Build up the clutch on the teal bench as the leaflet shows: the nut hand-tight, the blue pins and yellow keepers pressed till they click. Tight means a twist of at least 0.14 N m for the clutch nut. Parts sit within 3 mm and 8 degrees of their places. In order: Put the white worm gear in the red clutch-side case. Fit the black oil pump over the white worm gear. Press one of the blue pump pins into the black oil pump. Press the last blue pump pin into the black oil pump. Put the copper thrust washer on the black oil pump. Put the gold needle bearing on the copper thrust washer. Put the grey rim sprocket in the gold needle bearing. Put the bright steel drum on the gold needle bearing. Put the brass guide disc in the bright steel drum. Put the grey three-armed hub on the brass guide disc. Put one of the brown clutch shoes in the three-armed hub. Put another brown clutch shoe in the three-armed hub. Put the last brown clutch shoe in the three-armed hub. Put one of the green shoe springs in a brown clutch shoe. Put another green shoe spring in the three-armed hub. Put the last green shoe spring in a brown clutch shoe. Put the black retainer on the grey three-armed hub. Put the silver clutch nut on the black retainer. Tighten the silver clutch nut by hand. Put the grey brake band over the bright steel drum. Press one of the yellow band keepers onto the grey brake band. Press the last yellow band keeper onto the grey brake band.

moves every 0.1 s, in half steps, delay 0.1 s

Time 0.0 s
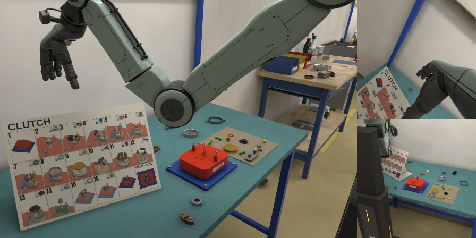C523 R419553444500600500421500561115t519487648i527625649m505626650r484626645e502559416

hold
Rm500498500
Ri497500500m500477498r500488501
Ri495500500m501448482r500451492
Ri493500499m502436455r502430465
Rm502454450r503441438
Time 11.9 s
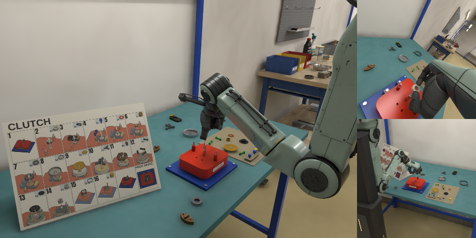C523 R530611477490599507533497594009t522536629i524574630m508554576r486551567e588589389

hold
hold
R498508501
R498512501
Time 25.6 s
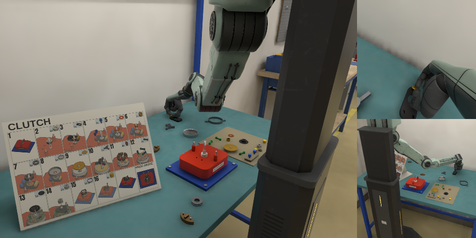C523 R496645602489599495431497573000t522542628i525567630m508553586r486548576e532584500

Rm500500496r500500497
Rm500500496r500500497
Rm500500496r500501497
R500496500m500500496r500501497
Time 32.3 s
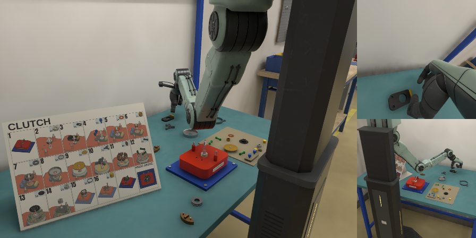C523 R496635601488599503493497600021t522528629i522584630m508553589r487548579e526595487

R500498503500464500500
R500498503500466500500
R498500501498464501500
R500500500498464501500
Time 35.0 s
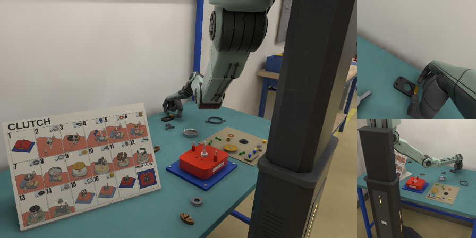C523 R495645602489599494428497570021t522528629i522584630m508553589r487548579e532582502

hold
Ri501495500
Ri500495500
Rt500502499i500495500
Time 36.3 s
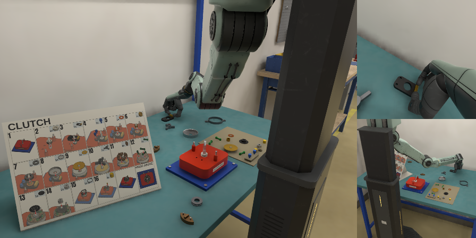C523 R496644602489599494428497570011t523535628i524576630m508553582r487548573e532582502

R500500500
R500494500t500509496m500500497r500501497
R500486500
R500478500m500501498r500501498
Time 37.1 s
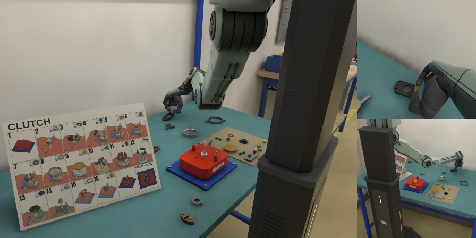C523 R496637602489599494428497570011t522534629i524576631m508554576r486551568e532582502

hold
hold
hold
B496500500
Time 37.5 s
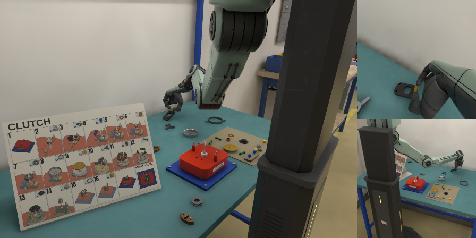C523 R496636602489599494428497570011t522535629i524576631m508554576r486551568e532582502

B488500500
B479500500
B470500500
B463500500
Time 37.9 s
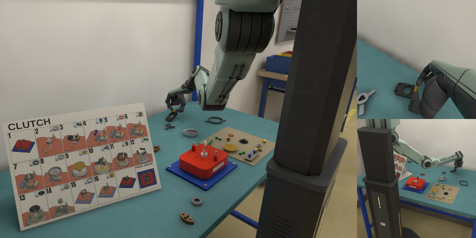C523 R502636597490599493428497570011t522535629i524576631m508554576r486551568e539582497

B457500500
B451500500
B446500500
B443500500
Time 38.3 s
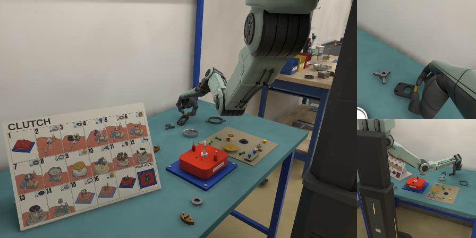C523 R519636584490599493428497570011t522535629i524576631m508554576r486551568e556582484

B440500500
B439500500
B440500499
B442500499
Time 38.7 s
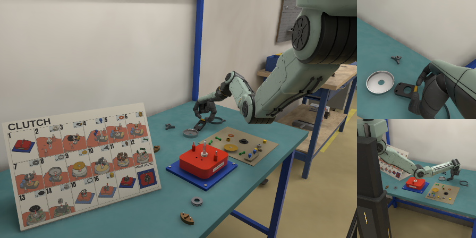C523 R538636569489599494428497570011t522535629i524576631m508554576r486551568e572582471

B445500500
B449500500
B454500500
B461500500
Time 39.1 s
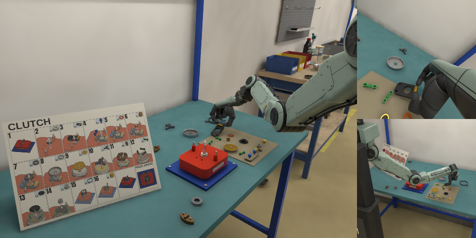C523 R559636553489599494429497570011t522535629i524576631m508554576r486551568e596582453

B468500500
B476500500
B485500500
B493500500
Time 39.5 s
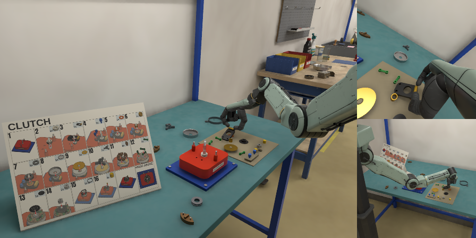C523 R568636546489599494429497570011t522535629i524576631m508554576r486551568e604582447

hold
hold
hold
hold
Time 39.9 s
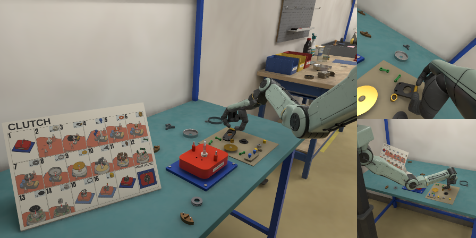C523 R568636546489599494429497570011t522535629i524576631m508554576r486551568e605582446

R495484488
R488472476
R476464460
R467458444500498500500
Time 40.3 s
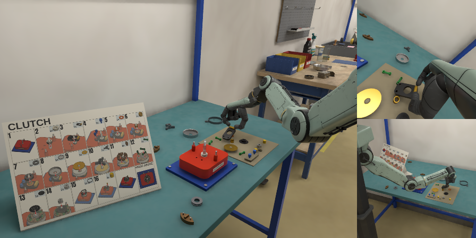C523 R566632542489599494429497570011t522535629i524576631m508554576r486551568e604584444

R461456430
R456456422497498500500
R454458418497496500500
R454458418
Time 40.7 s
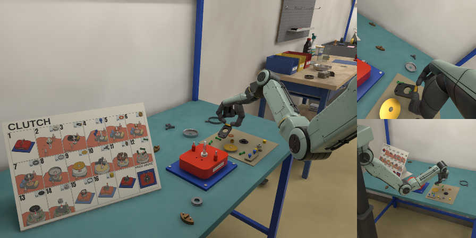C523 R556621524490599495427496569011t522535629i524576631m508554576r486551568e600595431

R454458418
R454458418497496500500
R452458417
R452458417
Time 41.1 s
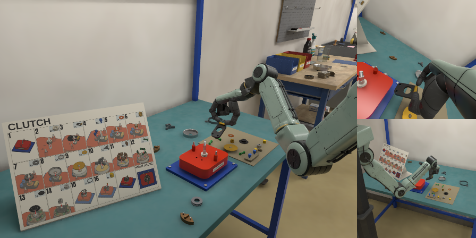C523 R546611506490599494426496567011t522535629i524576631m508554576r486551568e596601421

R454462418497496500500
R455472420
R459494427
R465516441498498501500
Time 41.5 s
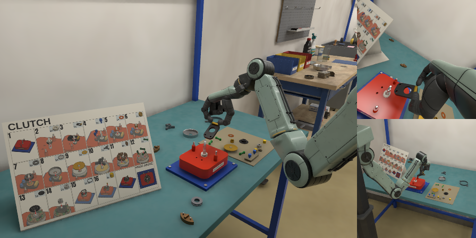C523 R537606488490599494425497567011t522535629i524576631m508554576r486551568e593604413

R476528460
R487532479t502509497i501491496
R495518494t501505499i501496499
R500508500t500494504i499504505m500498514r500497512
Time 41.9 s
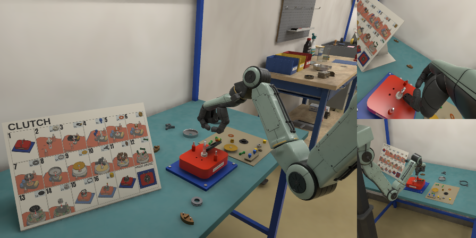C523 R534611483490599494425497566000t523544625i525565626m508554576r486551568e593607408

Rt499496504i499501505
Rt499500503i499499503
Rt499505501i500496501
Rt500506500i500496500
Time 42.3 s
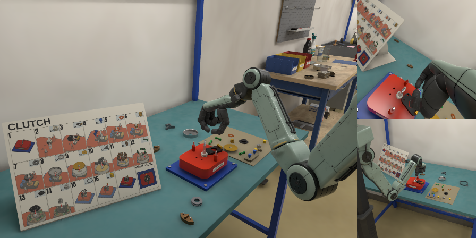C523 R534611483490599493425497566000t522544629i525565631m508552590r487548579e594607407

R500500500t500505500i500498500
Rt500505500
Rt500501499i500498499
Rt501501498i501497498m500500497r500500498
Rr500500497
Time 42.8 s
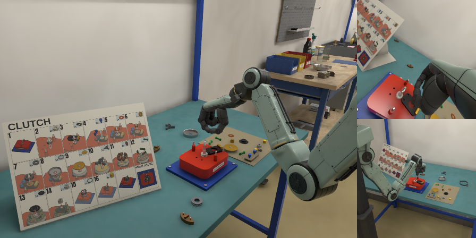C523 R534611483490599493425497566000t522547629i525563631m508552590r487548579e594607407

R505502503500504500500t501498500i500502499r500500498
R511506506500510500500t500489501i498513500m500500501r500500501
R520512511500518500500t500485501i497520500m500500503r500500503
R530518516500524500500t500485500i498517500
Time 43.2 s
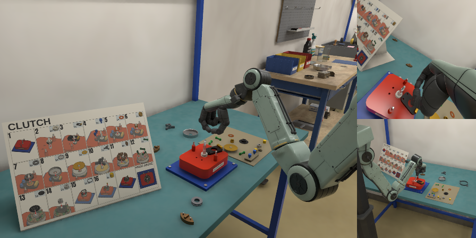C523 R536612484489599494429497570001t523541629i524570630m508552588r487548578e595608406

R534524521500528500500t500490500i499510500
R534530521500530500500
R527540516500526500500
R520546511502518499500
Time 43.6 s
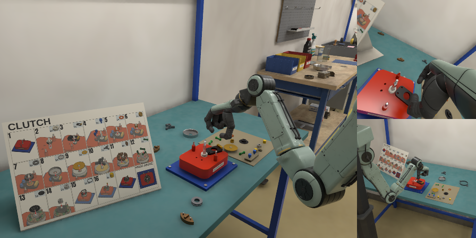C523 R543618488488599496445497584020t523528629i523584630m508552590r487548580e598610401

R511536506502508499500
R504524502
R500512500500502500500
hold
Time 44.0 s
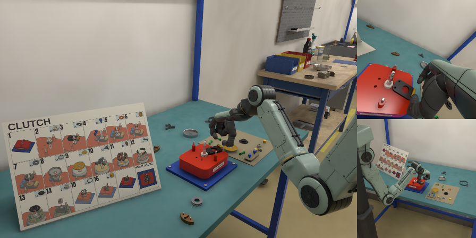C523 R545625490488599496450497587021t522528629i523584630m508552590r487548580e599611398

hold
hold
hold
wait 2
R500510500
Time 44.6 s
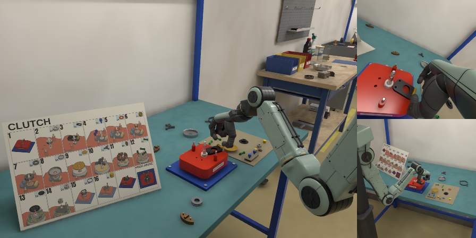C523 R545625490488599497451497587021t523528629i523584630m508552590r487548580e599611398

R503520500
R503520500
R500516500
hold
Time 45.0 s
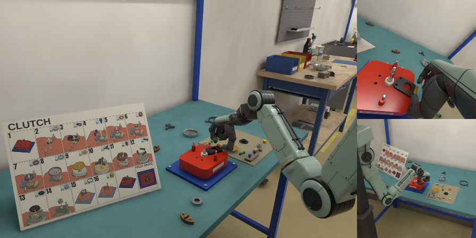C523 R545630490488599496451497587021t523528629i523584630m508552590r487548580e600611396

R500502500
hold
Rt500504500i500497500
Rt500505500i501495500
hold
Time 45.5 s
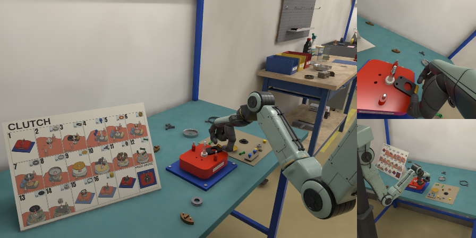C523 R545630490488599496451497587017t523531629i523582630m508552590r487548580e600611396

Ri501495500
Ri500495500
Rt500502500i500495500
Rt500499499i500499499
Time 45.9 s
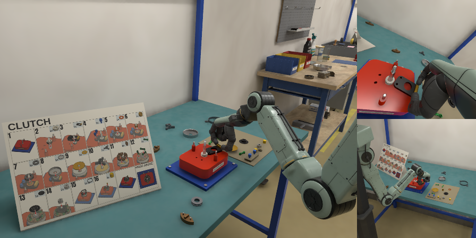C523 R545630490488599497451497587012t522533629i523577631m508552590r487548580e600611396

Rt500504498i501496498m500500497r500500497
Rt501508496i502493496m500499496r500500496
Rt501509496i502492496
Rt500510497i501490496m500500496r500500496
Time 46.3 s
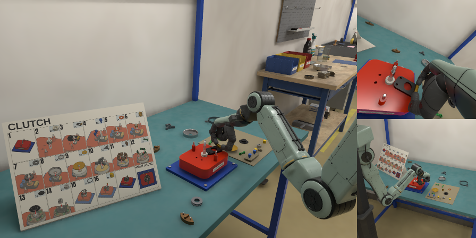C523 R545630490488599496451497587010t523534628i524576630m508551586r487548576e600611396

Rt500509497m500500496
Rm500500496r500500497
Rm500500496r500501497
hold
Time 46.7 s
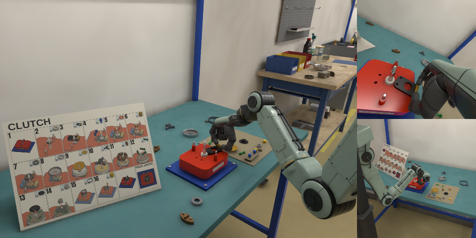C523 R545630490488599496451497587010t522535629i523576630m508551581r487549572e600611396

R500496500t501509496m500500496r500501497
R500486500
R500478500m500501497r500501497
R500472500
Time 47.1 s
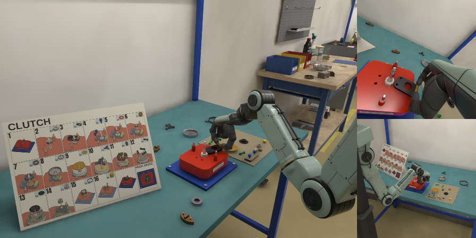C523 R545627490488599497451497587010t523535629i523576630m508552577r486550569e599611397

R500468500
R500468500m500502499r500501499
R500466500
R498462501
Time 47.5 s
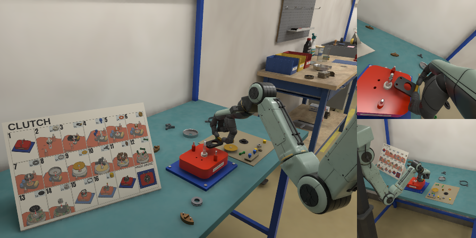C523 R545620490488599497451497587012t523535629i523576630m508554576r486551567e598610400

R500460500
R500456500
R495452497500494500500
R485450492500486500500
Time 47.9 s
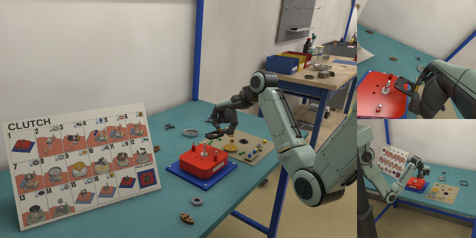C523 R545610489488599497449497586012t523535629i523576630m508554576r486551567e596608405

R474460485500478500500
R463482479499470498500
R459502477499466498500
R465518480498468501500
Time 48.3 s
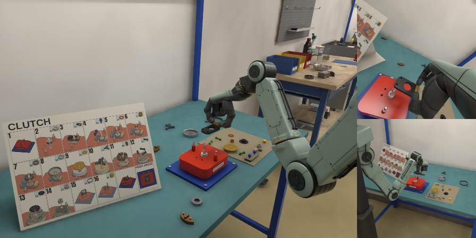C523 R537606485490599494432497573012t523535629i523576630m508554576r486551567e593606410

R476526484498478501500
R488528492500490500500
R496522498501496502500
hold
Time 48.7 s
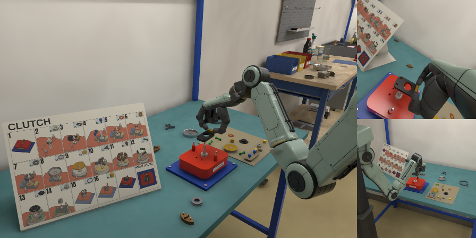C523 R534611483490599493424497565012t523535629i523576630m508554576r486551567e593607408

R502502499
hold
hold
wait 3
R499502498496502501500
